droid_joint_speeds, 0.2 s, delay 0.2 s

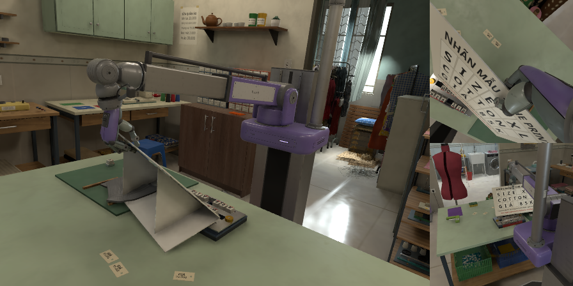R joints 11 96 307 1 -108 -4, 744 -118 248, -75 12 -65, 65 -6 -76, 4, tips 15 37 121, 21 57 122, 3 55 123, -13 53 119, -27 52 106. Torso joints 668. Base. Camera 1302 559 518, -79 -55 -27, -59 81 8

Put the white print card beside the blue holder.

[0.00, 0.00, 0.000, 0.00, 0.00, 0.00, 0.62, 0.002, -0.023, 0.000, 0.000, 0.037, 0.002, 0.001, 0.042, 0.000, -0.004, 0.049, 0.000, -0.006, 0.043, -0.002, 0.000, 0.000, 0.000, 0.00]
